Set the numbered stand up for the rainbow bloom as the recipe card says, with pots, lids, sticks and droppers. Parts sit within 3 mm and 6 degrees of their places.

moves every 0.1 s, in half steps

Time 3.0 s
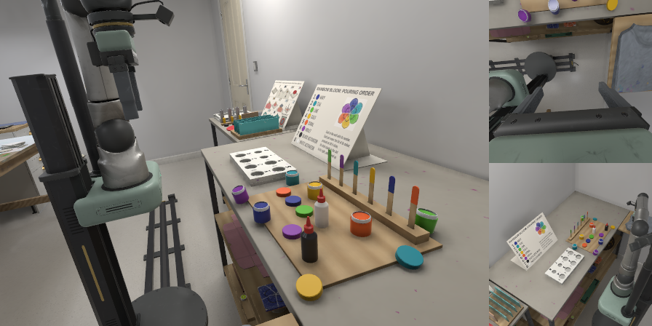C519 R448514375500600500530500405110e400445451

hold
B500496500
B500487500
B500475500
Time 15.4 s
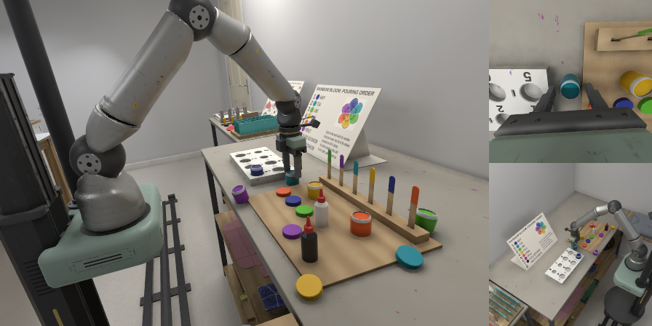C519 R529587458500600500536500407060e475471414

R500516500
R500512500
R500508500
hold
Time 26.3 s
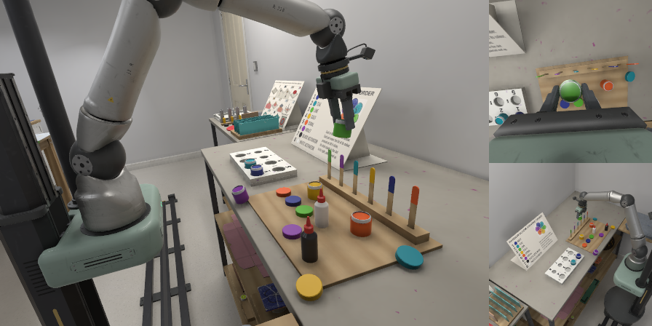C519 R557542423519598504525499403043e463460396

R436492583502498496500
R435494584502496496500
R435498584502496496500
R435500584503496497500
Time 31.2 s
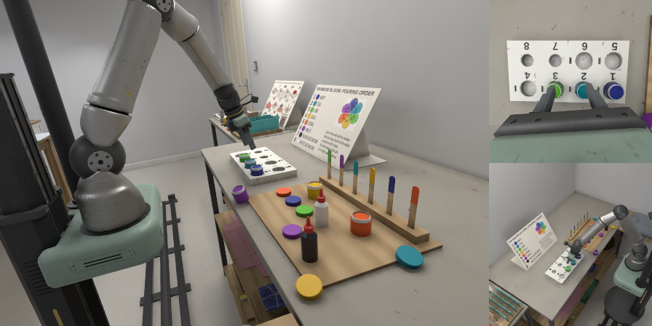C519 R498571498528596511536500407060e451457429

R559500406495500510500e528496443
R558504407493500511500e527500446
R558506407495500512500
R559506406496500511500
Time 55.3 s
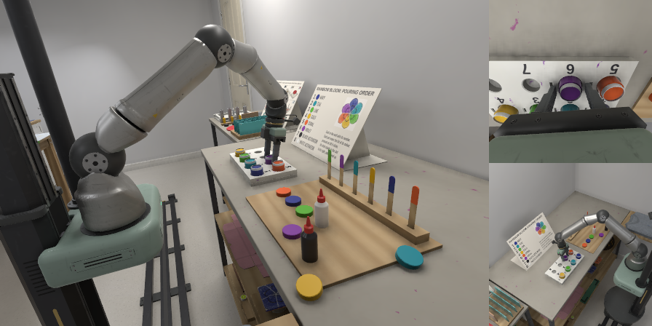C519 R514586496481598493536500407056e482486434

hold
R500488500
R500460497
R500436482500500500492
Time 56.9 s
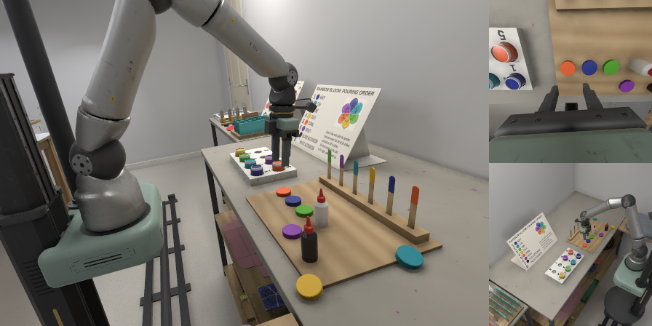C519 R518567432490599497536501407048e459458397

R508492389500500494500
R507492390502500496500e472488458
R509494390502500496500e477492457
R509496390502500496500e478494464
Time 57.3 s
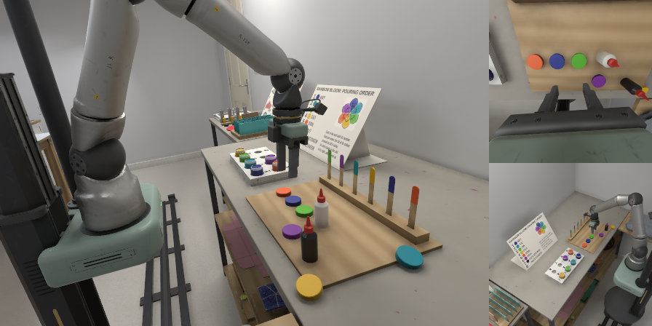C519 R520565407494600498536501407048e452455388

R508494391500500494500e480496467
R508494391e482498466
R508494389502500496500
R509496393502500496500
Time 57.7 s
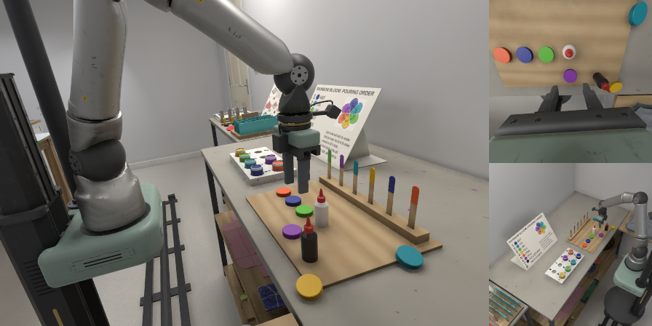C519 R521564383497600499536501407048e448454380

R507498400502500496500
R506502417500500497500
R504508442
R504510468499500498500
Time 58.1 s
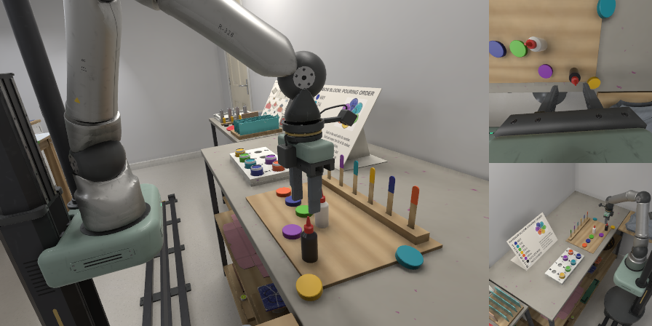C519 R522565365499600500536501407048e448456374

R503506485
hold
hold
hold
hold
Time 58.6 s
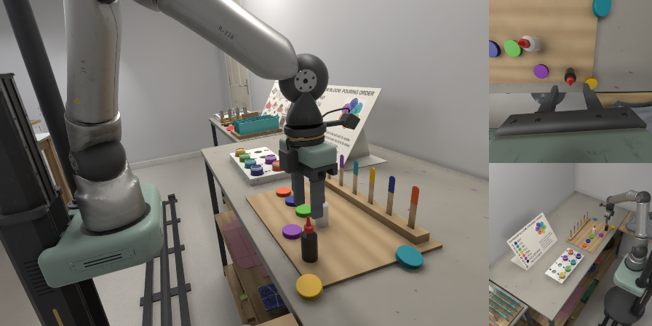C519 R522565363500600500536500407048e448456373

R500528500
R500554500
R500568500
R498566501
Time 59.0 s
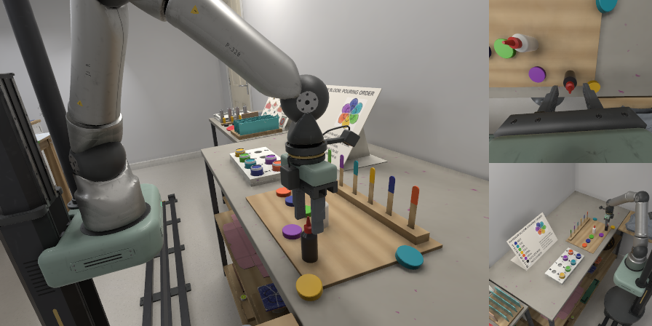C519 R522575363500600500536500407048e453459371

R498554501
R500538500
R500522500
R500514500e504508489
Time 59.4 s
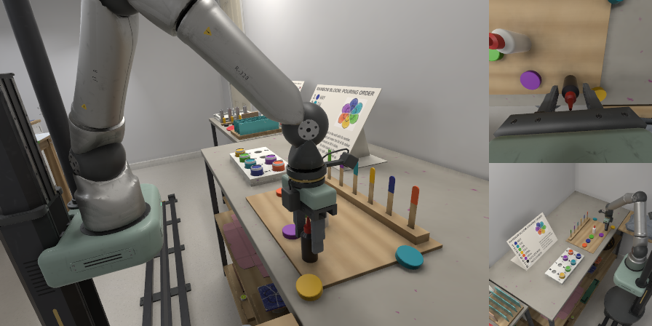C519 R522584363500600500536500407048e457463369

R500506500e499504490
R500502500e499500498
hold
R500500500500500500476
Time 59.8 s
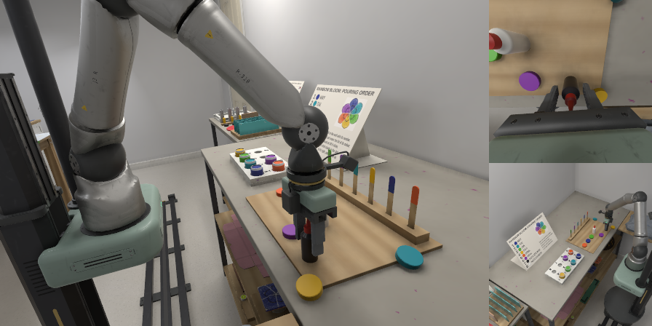C519 R522585363500600500536500407048e457464368

hold
hold
hold
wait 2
R498470507
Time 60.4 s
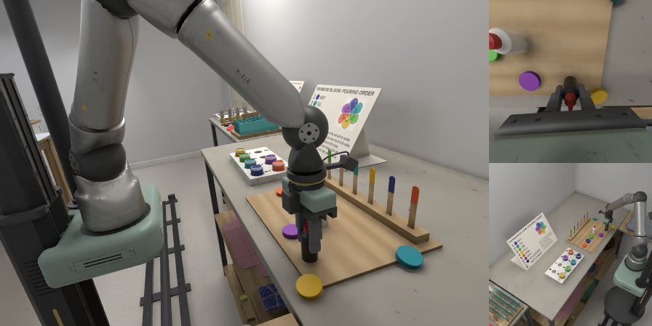C519 R522585363500600500536500407030e457464368

R498440520
R494436549
R493450579
R490468600
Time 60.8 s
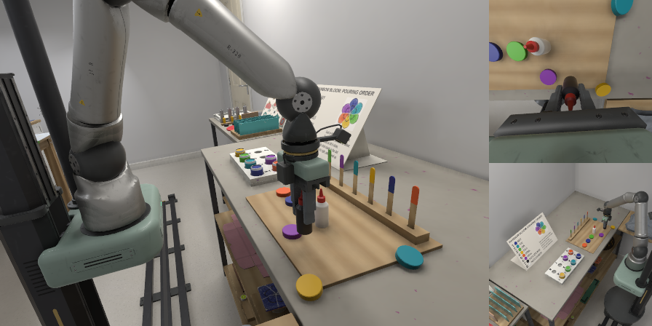C519 R521573374500600500536500407030e451457375

R490484606
R491496607
R489498608
R489498608
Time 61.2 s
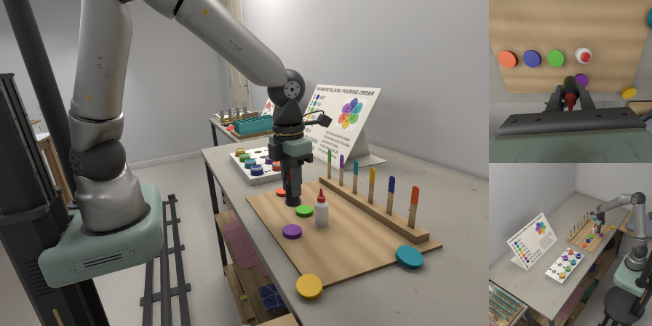C519 R519571397500600499536500407030e451454385

R489498608e507498530
R488498607
R488498607
R489498608
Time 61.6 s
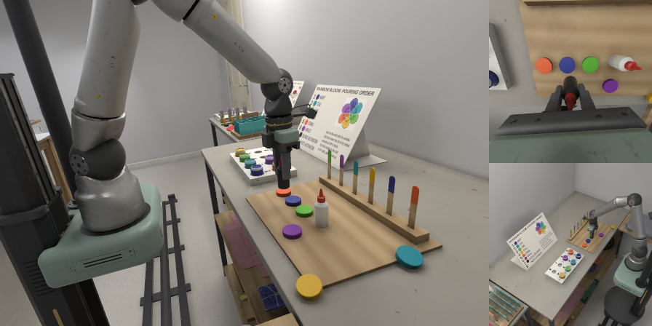C519 R517570421500600499536500407030e453454393

R491498607
R491498607
R489498608
R489498608
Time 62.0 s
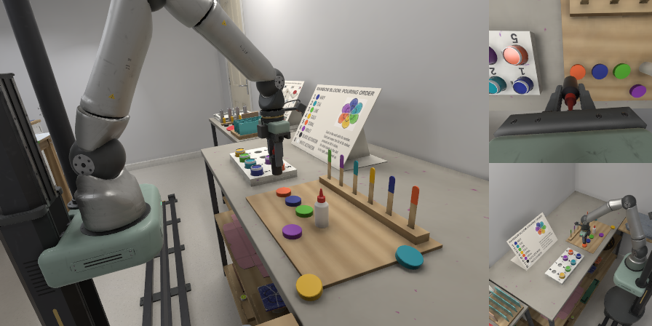C519 R515570445499600499536500407030e457456403

R489498608
R489498608e526520543
R489498608
R490500606
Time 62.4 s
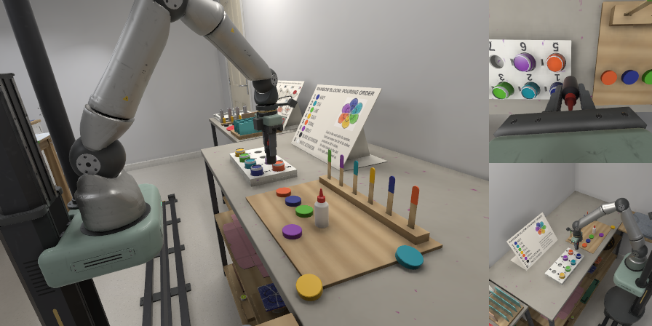C519 R513569469499600499536500407030e463461413

R489500608
R491498607
R489498608
R489500608
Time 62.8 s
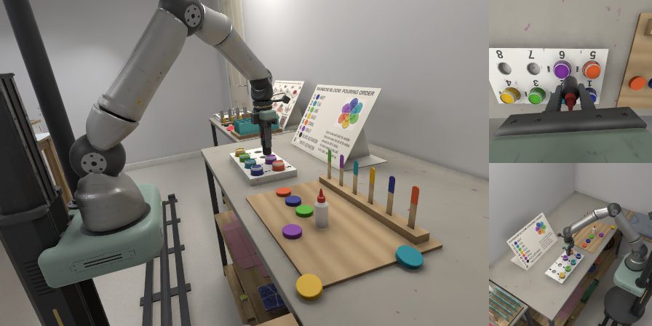C519 R511569493499600499536500407030e468468427

R491504604
R491520591e518546558
R492536575
R496540545
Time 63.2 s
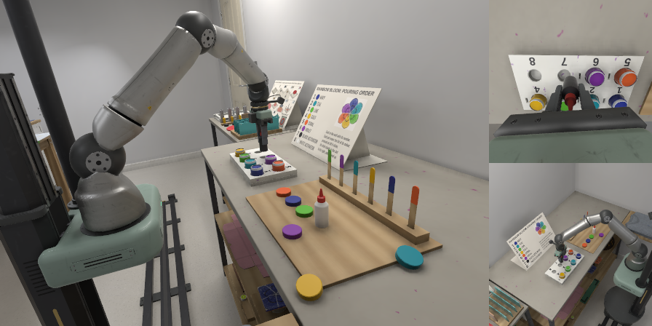C519 R510574513499600499536500407030e472478440

R497534518
R500520503
hold
R500500500
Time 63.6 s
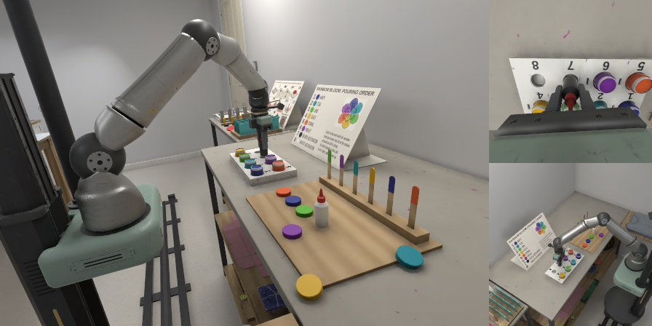C519 R510578515500600500536500407030e473480443

hold
hold
R500508500
R500516500
R500520500
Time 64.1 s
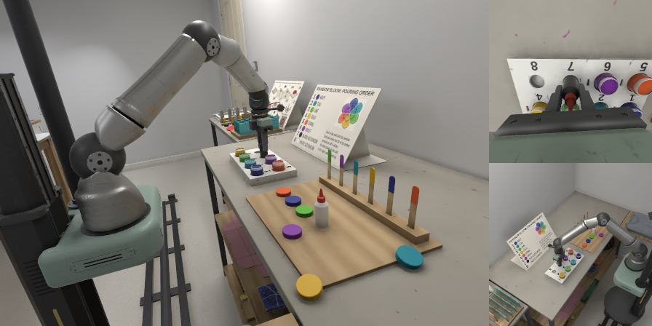C519 R510581515500600500536500407030e473481443

R500518500
R500518500
R500514500
R500508500
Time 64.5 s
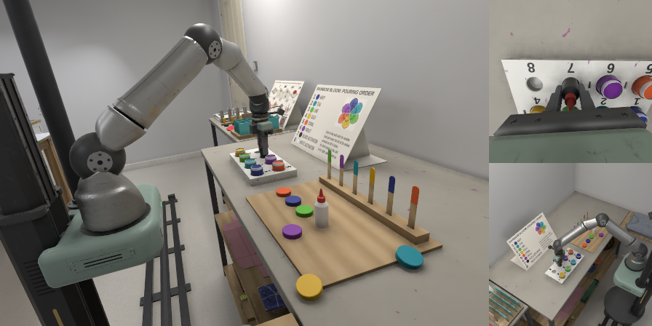C519 R509584515500600500536500407030e474483444

hold
hold
R500502500500500500514
hold
hold
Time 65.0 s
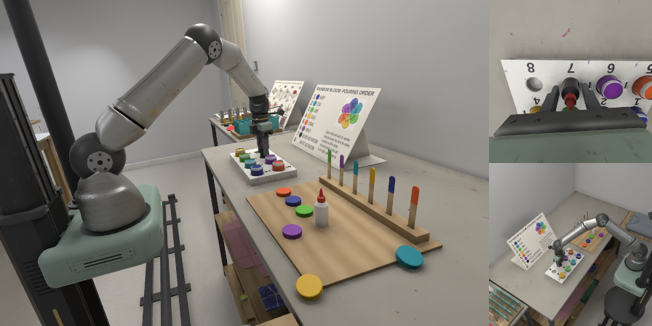C519 R509584515500600500536500407044e474483444

hold
R500482500
R500452500
R502424493
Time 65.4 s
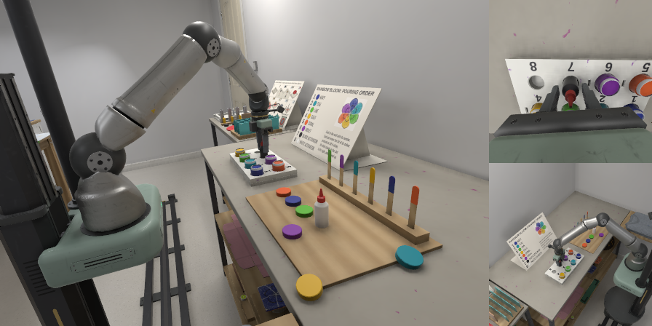C519 R509579515500600500536500407044e473481443

R503406485
R507404468
R513414444e482454445
R518434422500500500504e484454435
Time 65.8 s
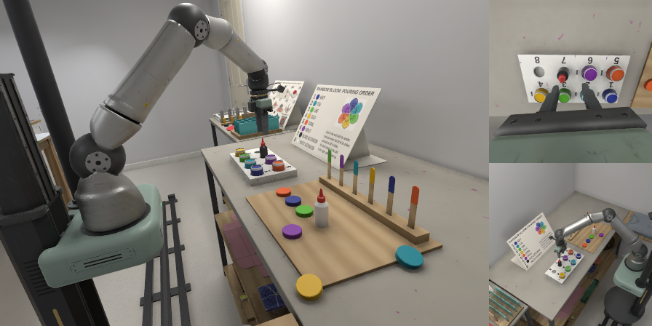C519 R511560508500600500536500407044e468471434

R522452408
R523468403
R523482397
R523492394
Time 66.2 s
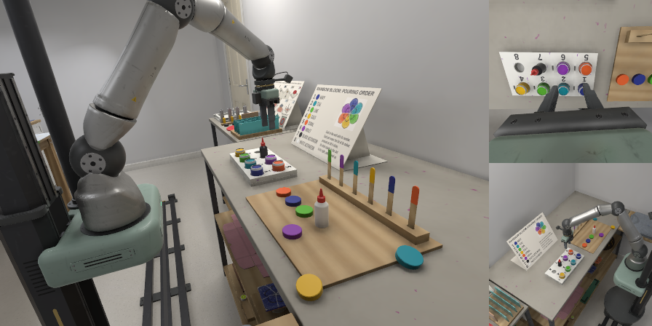C519 R516552487500600500536500407048e462462420

R523500394
R525504396
R525504396
R525504393e487488451
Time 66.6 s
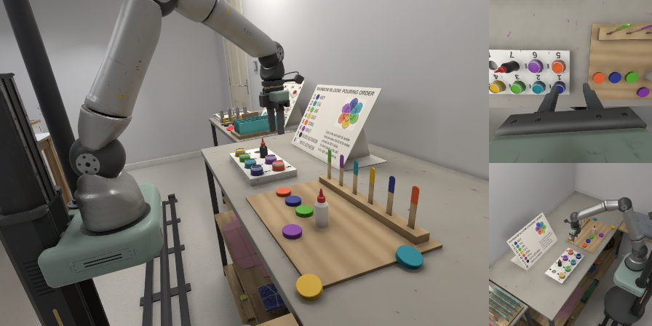C519 R521552463500600500536500407048e458457409

R525506393
R525506396
R522506395
R525506393
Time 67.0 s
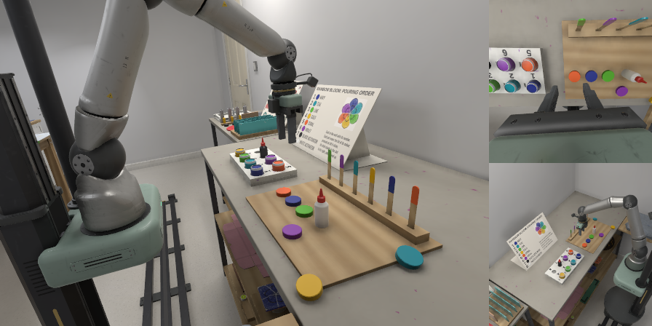C519 R525554440500600500536500407048e455455400

R525506393
R525504396
R523504394
R523508394
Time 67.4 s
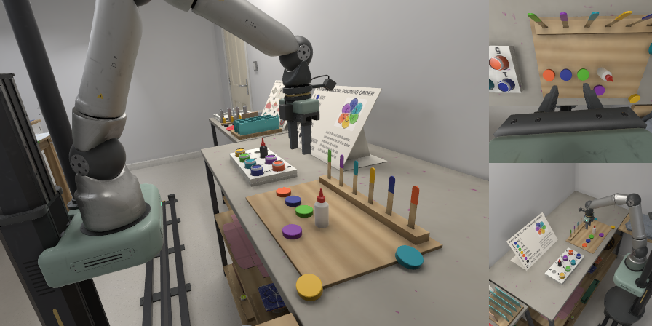C519 R530555416500600500536500407048e453455392

R525510396
R524518404e512514458
R519534416
R512544443
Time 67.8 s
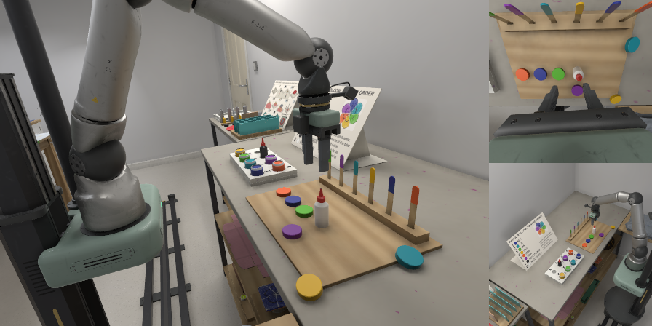C519 R535559395500600500536500407048e456458384

R507540474
R502528490
hold
R500502500
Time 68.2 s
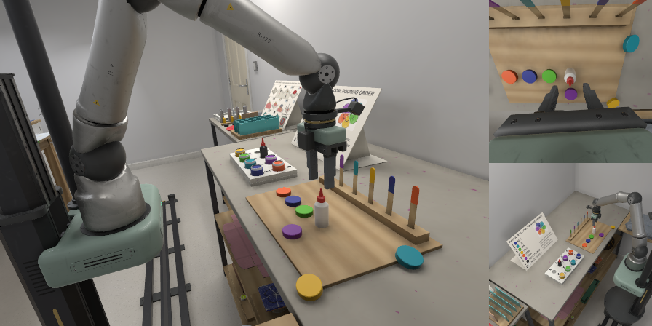C519 R536565391500600500536500407048e459460382

hold
hold
hold
R500526500
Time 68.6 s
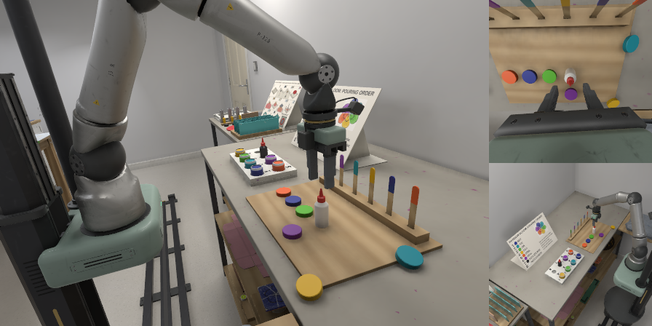C519 R536566391500600500536500407048e459460382

R500554500
R501568502
R500566503
R498554501
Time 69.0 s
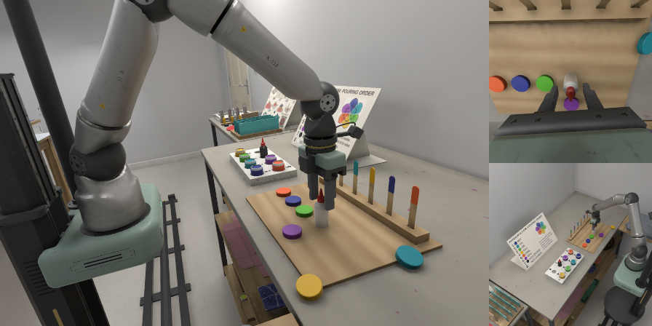C519 R536580392500600500536500407048e465464381

R500538500
R500522500
R499514498
hold
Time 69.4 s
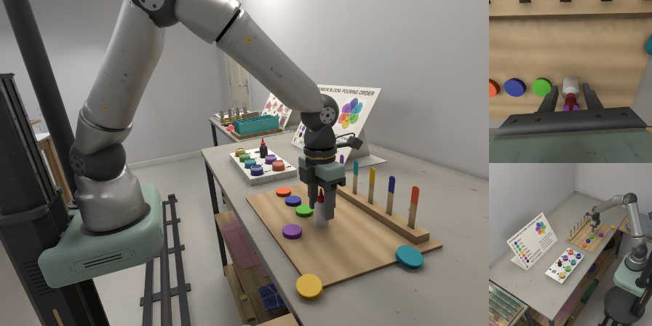C519 R536585392500600500536500407048e468467380

R500502500
R500500500500500500476
hold
hold
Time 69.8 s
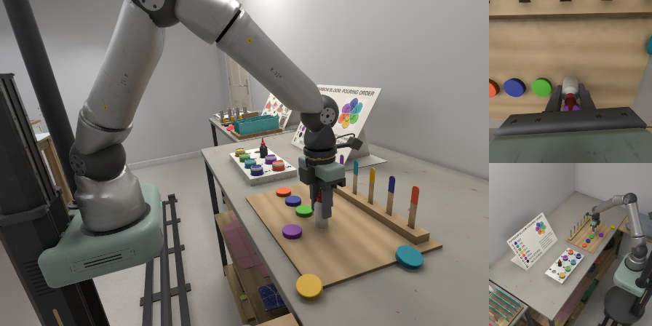C519 R536585392500600500536500407030e468467380

hold
hold
R500500500500500500493
R500500500500500500504
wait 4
R497476518
R492454541
R483450569
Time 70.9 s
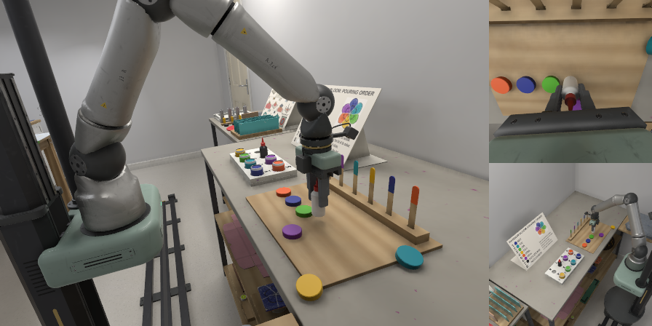C519 R534579398500600500536500407030e466464383

R478460592
R477468603e484482540
R475472604e487486537
R475472604e489488540
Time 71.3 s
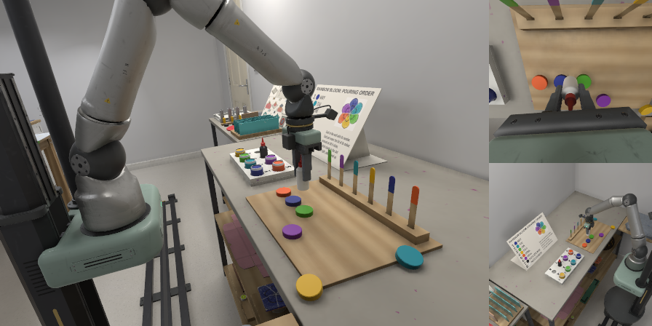C519 R530572420500600500536500407030e462460392

R475472604
R475472604
R475472604
R475472604
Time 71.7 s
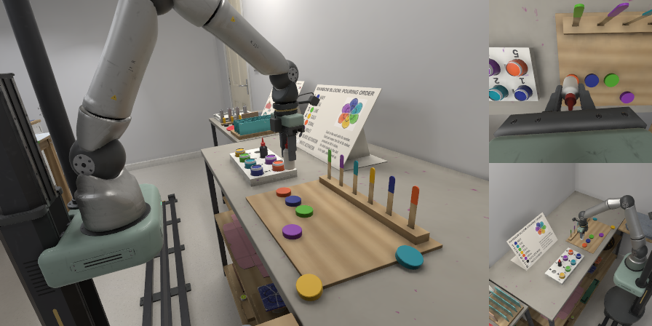C519 R524565443500600500536500407030e460458401

R475472604
R477472603
R475472604
R475472604
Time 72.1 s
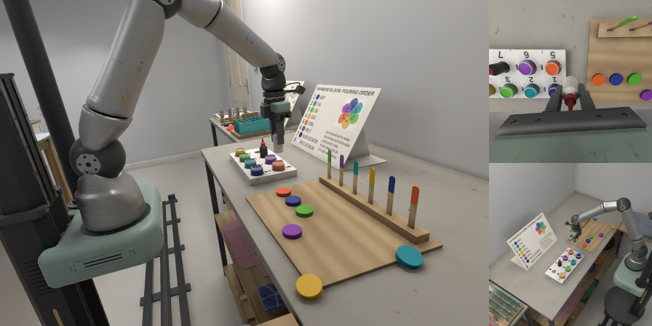C519 R519559466500600500536500407030e460458411

R475472604e509512539
R475474604
R475476604
R474480606
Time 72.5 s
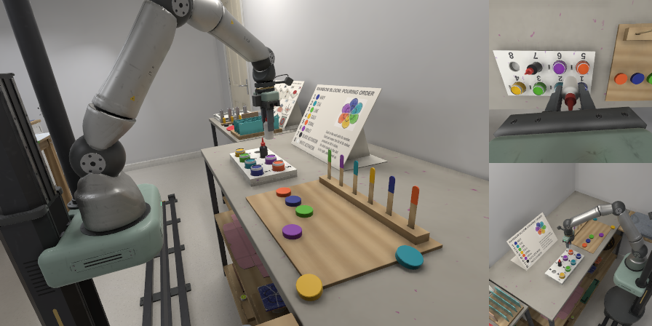C519 R514553490500600500536500407030e462462421

R475484604
R475492607
R475502607
R475516604
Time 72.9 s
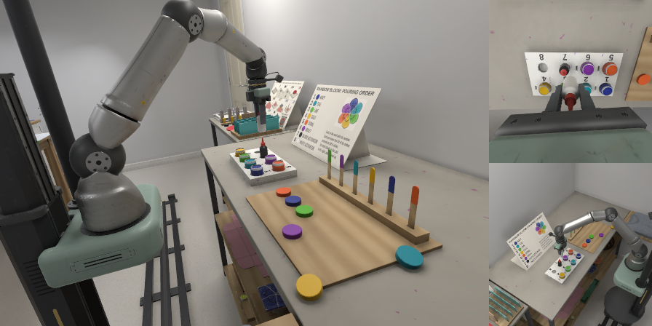C519 R509553513500600500536500407030e465469436

R477532600
R479552591e515560568
R482572575
R488582552
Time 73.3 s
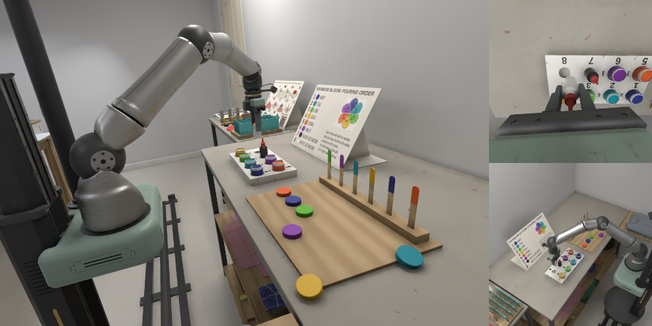C519 R505565532499600500536500407030e468482451

R492582531
R498566513
R498544504
R498520501
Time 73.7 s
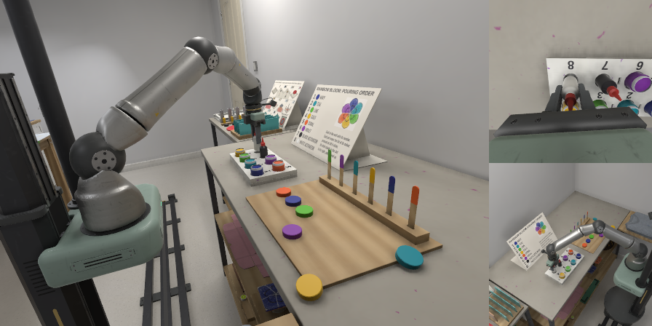C519 R504578534500600500536500407030e470489456

R500506500
R502500499
R502500499
hold
hold
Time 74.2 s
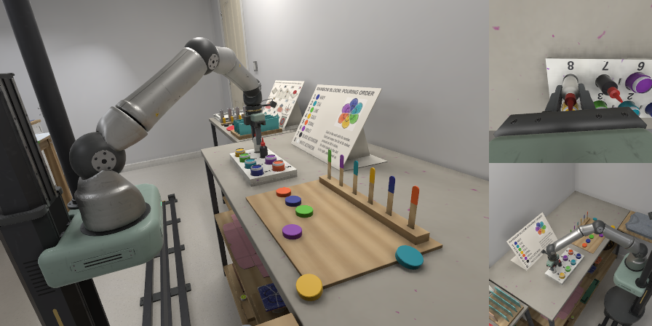C519 R504578534500600500536500407030e470489456

R500508500
R500516500
R500520500
R500518500
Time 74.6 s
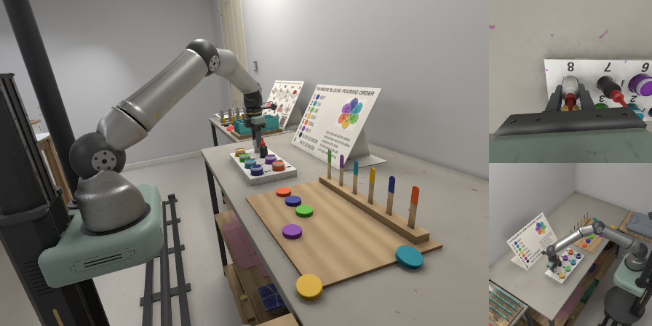C519 R504582534500600500536500407030e470490457

R500516500
R500514500
hold
R500504500
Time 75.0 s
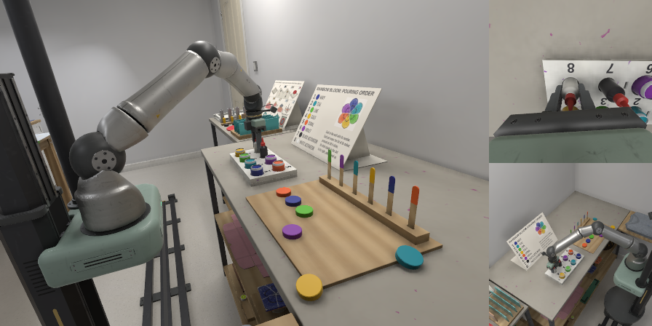C519 R504584534500600500536500407030e471491457

hold
hold
R500502500500500500514
hold
hold
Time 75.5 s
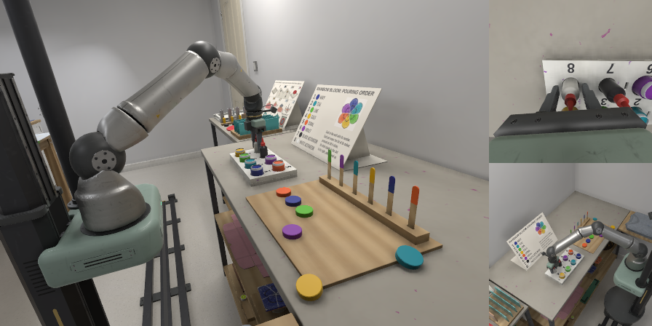C519 R504584534500600500536500407044e471492458

hold
R499482498
R500452500
R502424493
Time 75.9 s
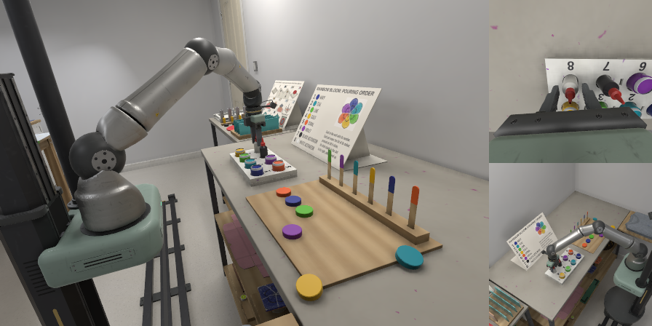C519 R504577534500600500536500407044e470489457

R504406483500498500500
R507406462500492500518e494452455
R511420438500486500500e498446439
R517446415500480500500
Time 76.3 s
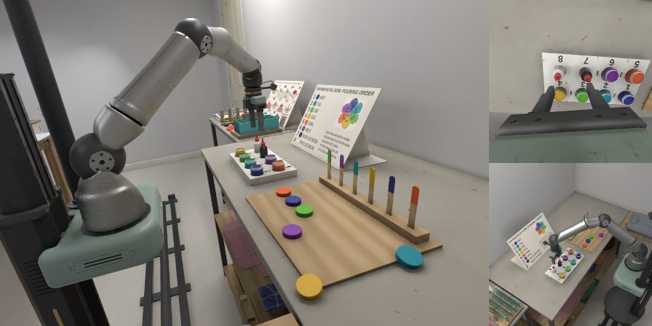C519 R506559524500600500543500410062e468479447

R518468404498478501500
R519488398498476501500
R520502394500476500500
R520512394500476500500
